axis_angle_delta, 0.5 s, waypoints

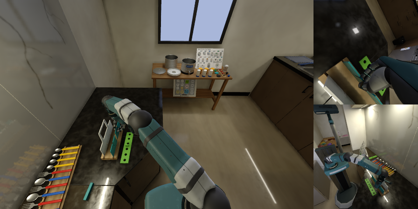R 553 401 94, -21 47 -86, -6 -88 -47, 7, tips 15 36 125, 24 58 126, 6 58 126. Base. Camera 22 165 820, 72 -7 -69, -10 -100 0

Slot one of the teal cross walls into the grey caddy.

position: 0.0 0.0 0.1; gripper: 0.0; thumb: 0.1 0.9 -0.3; index: -0.1 -0.5 -0.1; middle: 0.0 -0.5 -0.1
base: 0.0 0.0 0.0
